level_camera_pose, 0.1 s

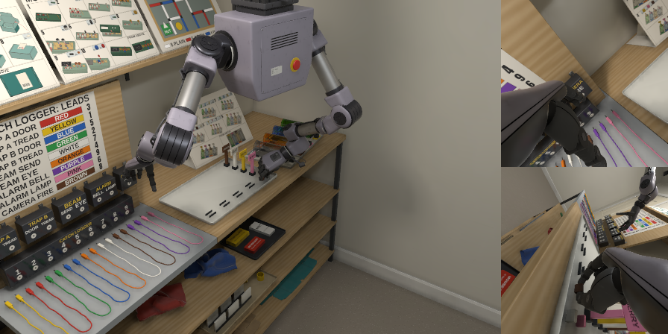R 30 1032 1768, -48 83 29, -72 -18 -67, 2, tips 14 35 123, 22 60 125, 5 44 66, -11 40 59, -27 38 54. L -403 856 1440, 0 100 0, 69 0 -73, 96, tips 15 12 123, 26 -105 124, 5 -106 125, -16 -106 122, -40 -102 103. Base. Camera 1060, -1 49 87, 100 2 0
R508758692452583529428482433002t500500500i500500500m500500500r500500500l500500500 L399714610500600500569500427096t500500500i500500500m500500500r500500500l500500500 B500500500

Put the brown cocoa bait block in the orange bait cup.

R509749694456585529425483437000t502508497i499491497m500500498r500501498l500501498
